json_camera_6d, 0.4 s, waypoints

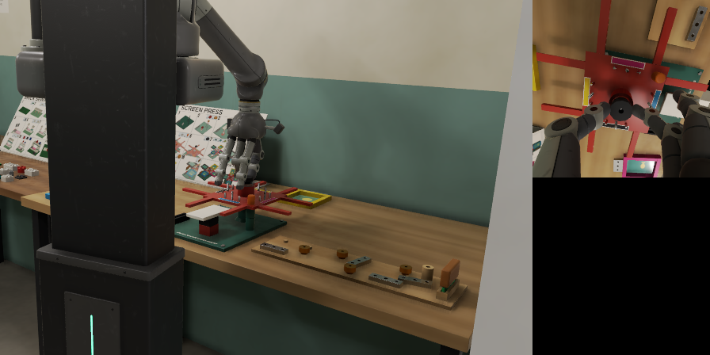R -54 -9 1470, -4 97 23, -44 19 -88, 33, tips 0 -30 176, 30 94 177, 0 27 178, -30 102 173. Base. Camera 1267, 5 -97 -22
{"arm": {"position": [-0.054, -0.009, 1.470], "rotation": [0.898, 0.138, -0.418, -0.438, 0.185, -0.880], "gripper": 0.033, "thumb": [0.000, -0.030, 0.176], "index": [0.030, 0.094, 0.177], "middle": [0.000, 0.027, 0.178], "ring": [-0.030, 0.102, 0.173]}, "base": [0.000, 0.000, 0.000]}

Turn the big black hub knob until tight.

{"arm": {"position": [-0.054, -0.009, 1.470], "rotation": [0.642, 0.196, -0.742, -0.766, 0.111, -0.633], "gripper": 0.036, "thumb": [0.000, -0.032, 0.176], "index": [0.030, 0.094, 0.177], "middle": [0.000, 0.029, 0.178], "ring": [-0.030, 0.105, 0.172]}, "base": [0.000, 0.000, 0.000]}
